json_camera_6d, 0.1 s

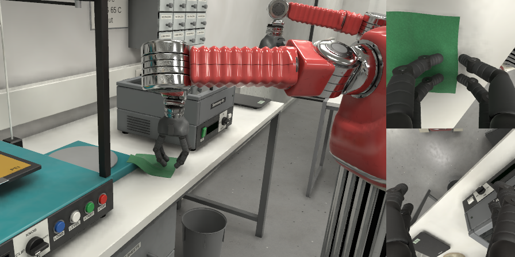R 276 -188 1334, -6 94 33, -95 5 -30, 126, tips 18 -74 147, 18 74 147, -18 74 147, -18 -74 147. L -66 101 1140, -6 94 33, 99 10 -11, 22, tips 18 19 146, 18 -19 146, -18 -19 146, -18 19 147. Camera 1349, 6 -94 -33
{"right": {"position": [0.276, -0.188, 1.334], "rotation": [0.297, 0.331, -0.896, -0.953, 0.046, -0.299], "gripper": 0.126, "thumb": [0.018, -0.074, 0.147], "index": [0.018, 0.074, 0.147], "middle": [-0.018, 0.074, 0.147], "ring": [-0.018, -0.074, 0.147]}, "left": {"position": [-0.066, 0.101, 1.140], "rotation": [0.142, -0.319, 0.937, 0.988, 0.105, -0.114], "gripper": 0.022, "thumb": [0.018, 0.019, 0.146], "index": [0.018, -0.019, 0.146], "middle": [-0.018, -0.019, 0.146], "ring": [-0.018, 0.019, 0.147]}}

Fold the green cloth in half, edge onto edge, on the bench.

{"right": {"position": [0.276, -0.188, 1.334], "rotation": [0.297, 0.331, -0.896, -0.953, 0.046, -0.299], "gripper": 0.126, "thumb": [0.018, -0.074, 0.147], "index": [0.018, 0.074, 0.147], "middle": [-0.018, 0.074, 0.147], "ring": [-0.018, -0.074, 0.147]}, "left": {"position": [-0.064, 0.103, 1.141], "rotation": [0.143, -0.319, 0.937, 0.988, 0.105, -0.115], "gripper": 0.022, "thumb": [0.018, 0.019, 0.146], "index": [0.018, -0.019, 0.146], "middle": [-0.018, -0.019, 0.146], "ring": [-0.018, 0.019, 0.146]}}
